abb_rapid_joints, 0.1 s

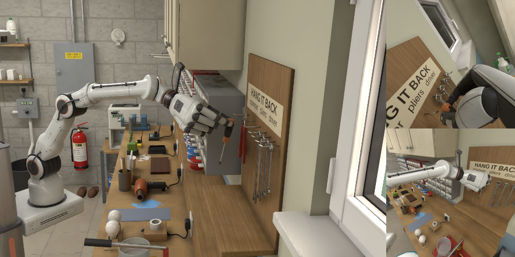R joints 79 27 53 -23 34 83, 240 -857 328, 63 -68 -39, -74 -67 -2, 5, tips 22 48 177, 22 84 178, 9 64 89, -14 61 80, -31 59 72. Torso joints 593. Camera -761 -1529 651, 75 61 -28, 64 -77 2
MoveAbsJ [79.1,27.5,52.9,-23.5,33.8,83.4], vmax, fine, tool0;
g_MoveTo 4.9;
Set_thumb [22.4,48.0,176.6];
Set_index [22.1,84.5,178.2];
Set_middle [9.3,64.1,89.1];
Set_ring [-14.1,61.4,79.7];
Set_little [-31.4,59.3,72.3];
Set_torso [593.4];

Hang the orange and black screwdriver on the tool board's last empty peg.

MoveAbsJ [77.8,29.3,50.0,-28.8,35.7,88.1], vmax, fine, tool0;
g_MoveTo 0.0;
Set_thumb [23.0,56.4,174.3];
Set_index [23.2,76.5,175.8];
Set_middle [9.2,64.0,88.9];
Set_ring [-14.2,61.7,79.2];
Set_little [-30.9,59.3,72.4];
